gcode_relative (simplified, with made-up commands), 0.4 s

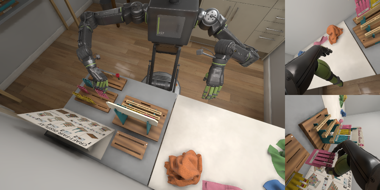R 543 -347 197, 63 -11 -77, 17 99 -1, 33, tips 15 14 124, 15 78 125, 6 45 63, -10 42 56, -22 41 51. L 435 249 235, 0 0 -100, -100 0 0, 96, tips 15 12 123, 21 -106 124, 4 -106 125, -13 -107 122, -28 -104 102. Base. Camera 870 13 876, -45 -13 -88, -21 98 -3

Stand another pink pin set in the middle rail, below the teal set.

T1 G91 G1 X21.5 Y89.5 Z30.8 A0.2 B0.0 C0.0 S17.5
T1 M100 (ring) 0.4 1.1 -1.1
